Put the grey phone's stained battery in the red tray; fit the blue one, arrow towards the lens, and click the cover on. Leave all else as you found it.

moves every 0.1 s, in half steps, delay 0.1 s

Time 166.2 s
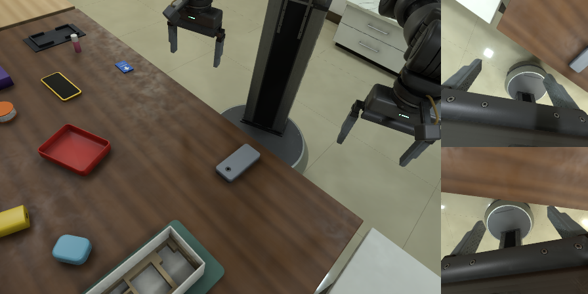C550 R495613417500600500408500540110e504573493 L583607342500600500408500539110e609562414

hold
B504500502
B514500507
B529500514
B543501521
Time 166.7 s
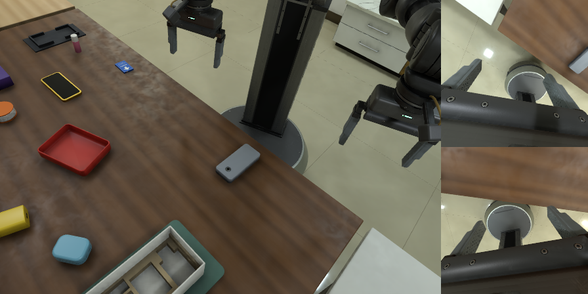C550 R494612414500600499408500539110e504573490 L584606340500600500408500538110e608562412

B553501526
R499504490 L500506492 B560502528
B565502530
B563502530
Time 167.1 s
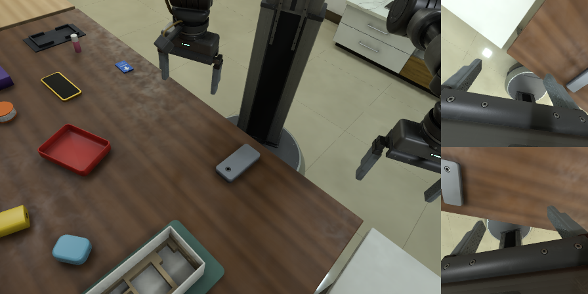C550 R493613381500600500405500530110e495573458 L589607316500600500405500530110e607562391

B558501526
B550501523
B540501519
R500498506 L499498504 B526500513
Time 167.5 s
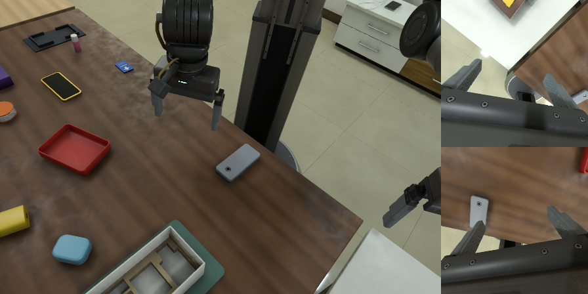C550 R493613356500600500403500524110e490573433 L594607297500600501403500523110e606562373

B511500504
hold
hold
hold
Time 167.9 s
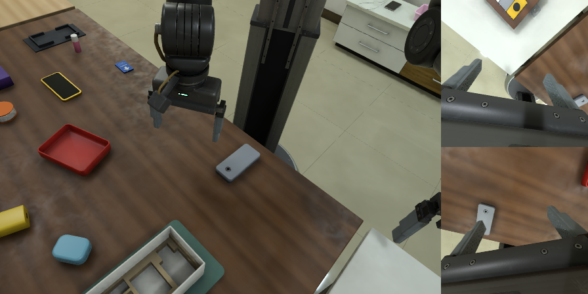C550 R494613354500600500403500523110e490573430 L594607296500600500403500522110e606562371

hold
hold
R510506499500502500460 L484504501504498507460
R523514506500506500460 L461506510507494517460
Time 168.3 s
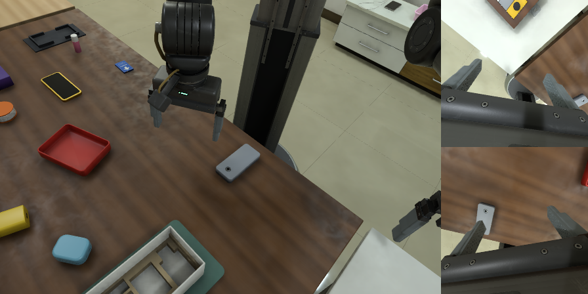C550 R494613353500600500403500523109e490573430 L593608295499600501402498522110e605562371

R545528511500520500460 L424512519516480531460
R562542512500536500469 L396522523525468541470
R581552513500552500500 L373526524538460543500
R590554512500560500500 L368526526545460537500
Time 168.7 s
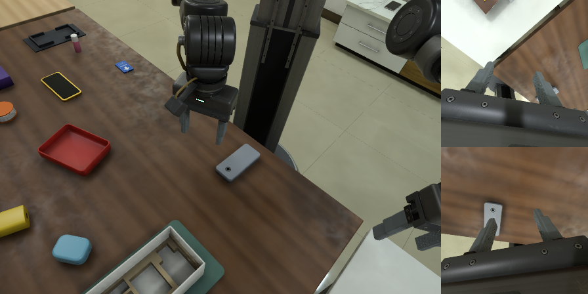C550 R503619355500600500408500539064e490573431 L578610299477597511403476506066e596560370

R590550512500556500500 L374524526549462525500
R581542513500544500500 L383522527550468514500
R560530511499524498500 L403518523542474500500
R540518507499510498500 L418516519533480490500
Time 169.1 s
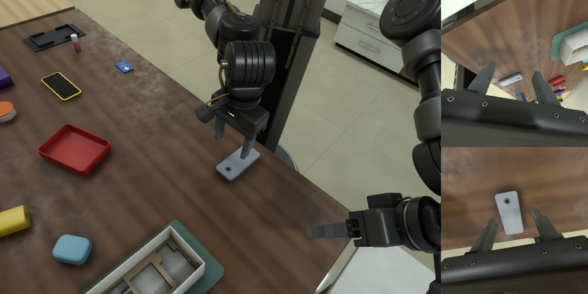C550 R520629358499600501427499568064e493573430 L554615304458584534410466472066e585550362

R518508503 L443514513519486488500
R507502502 L466508506510492493500
L487504504
L498500501502500499500
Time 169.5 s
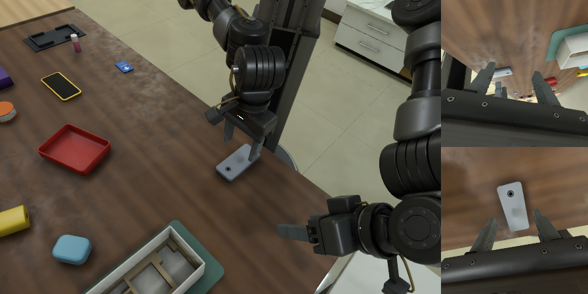C550 R523631358500600500428500570064e495573430 L543618307460582541411476461066e582542354

hold
hold
hold
R501518502
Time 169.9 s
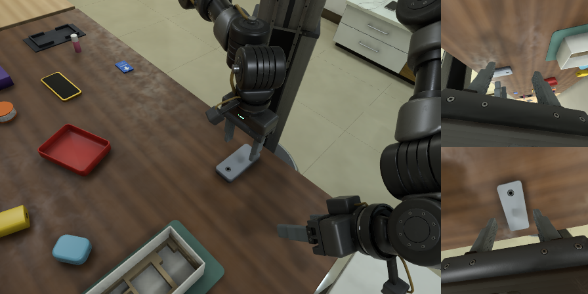C550 R524631358500600500428500570064e495573430 L544618307460582542411477461066e582541353

R503536503
R506554505
R505556503
R503548503
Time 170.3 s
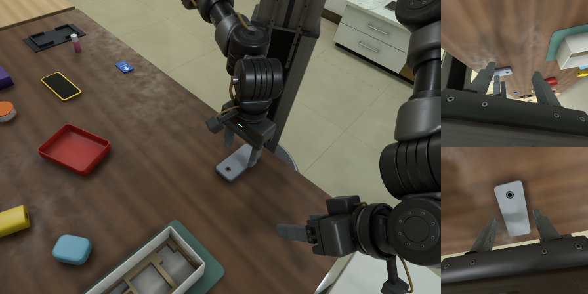C550 R524638359500600501428500570064e497573430 L544618307460582542411477461066e582541353

R501532502498500501460
R501518502498500501460
R500506500500500500460
R500502500500500500460
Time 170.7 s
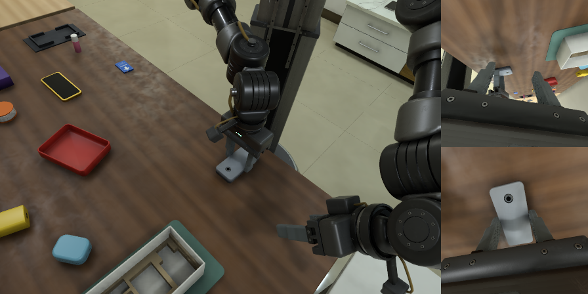C550 R525644359500600500428500570050e499573430 L543618307460582542411477461066e582541353

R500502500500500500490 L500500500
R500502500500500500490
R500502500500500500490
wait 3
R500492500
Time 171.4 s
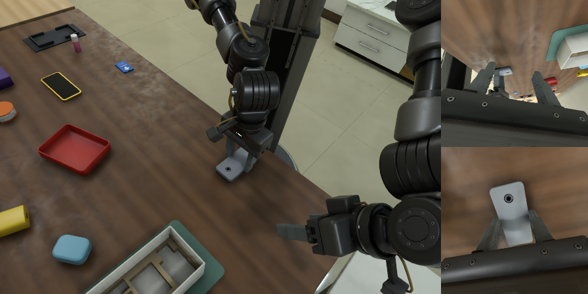C550 R525644359500600500428500570049e499573430 L543618307460582542411477461066e582541353

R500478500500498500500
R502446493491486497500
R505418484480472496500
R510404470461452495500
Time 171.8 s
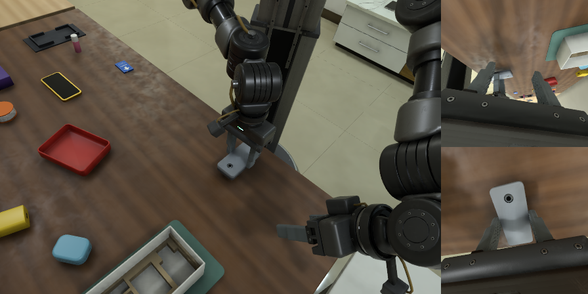C550 R525637358501600496424503565050e497573431 L544618307460581542411477461066e582541353

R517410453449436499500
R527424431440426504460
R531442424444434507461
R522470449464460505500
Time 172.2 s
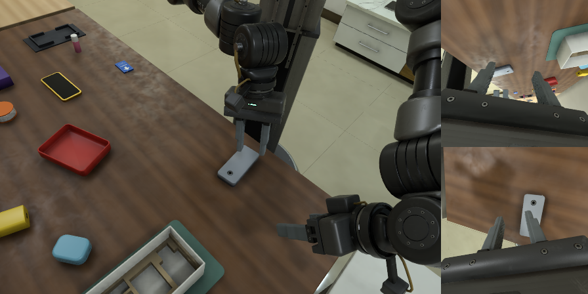C550 R529621348509593464405518524030e488574435 L543617307460582542411477461066e582541353

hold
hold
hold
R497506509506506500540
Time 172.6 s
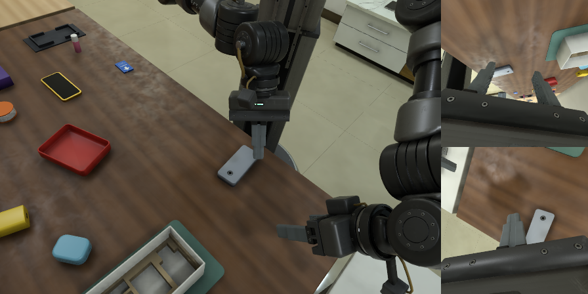C550 R530618343512589456402518511000e483573434 L543618307460582542411477461066e582541353

R491516517514514498540
R486528529530530497540
R483536541545544497540
R483536547554552500540
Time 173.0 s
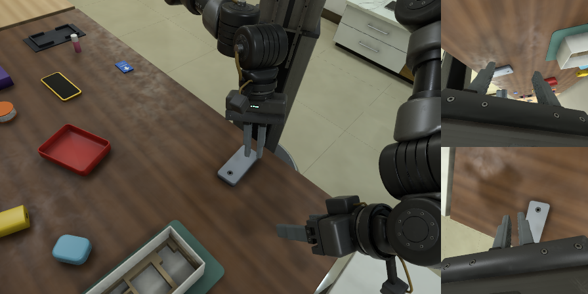C550 R528622348508594467405517527020e487574435 L543618307460582542411477461066e582541353

R481536548554554505537
R484528536540542507500
R485522527525526505500
R491512517511512503500
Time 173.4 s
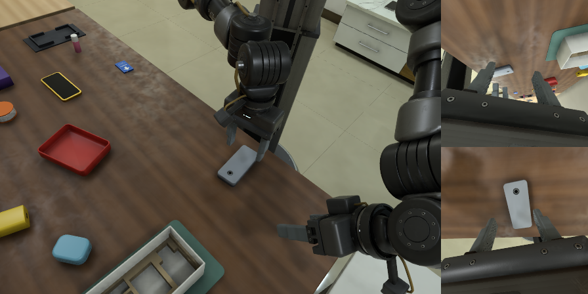C550 R525629356500600498420501560065e496573429 L544618307460582542411477461066e582541353

hold
hold
hold
hold
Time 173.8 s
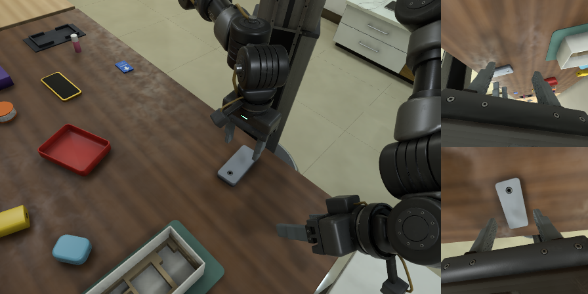C550 R525630357500600500421500561065e496573429 L543618307460582542411477461066e582541353

R499518498
R501538498500498500500
R502558499
R504564499
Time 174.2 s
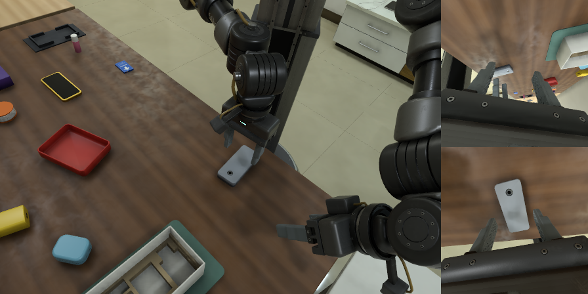C550 R525636357500600500420500561065e497573429 L543618307460582542411477461066e582541353

R502554499
R500534500500498500460
R500516500498498499460
R500506500498500501460
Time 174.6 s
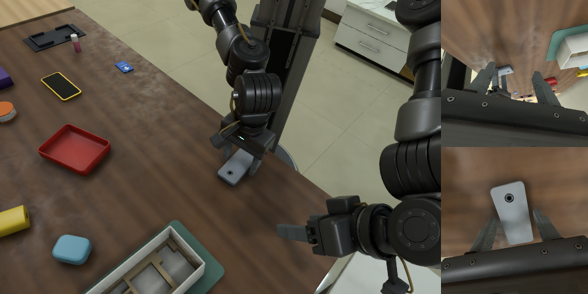C550 R525644357500600500420499560065e499572428 L544618307460582542411477461066e582541353

R500502500
R500500500500500500460
R500500500500500500490
R500500500500500500490
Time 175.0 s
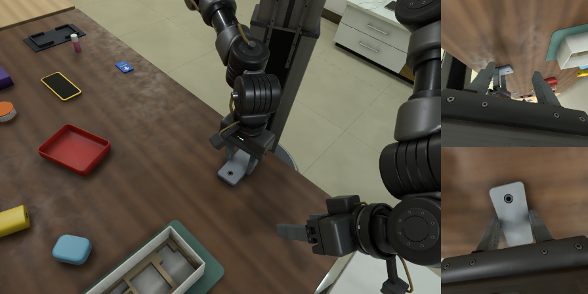C550 R525644357500600499420500560049e499572428 L543618307460582542411477461066e582541353

R498500501500500500490
hold
hold
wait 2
R500488500
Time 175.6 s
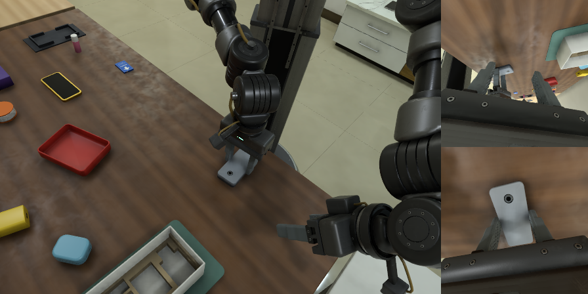C550 R525645357500600499420500560049e499572428 L543618307460582542411477461066e582541353

R502470499498498499500
R504438493487484498500
R507410483474466496500
R515400460455446497500
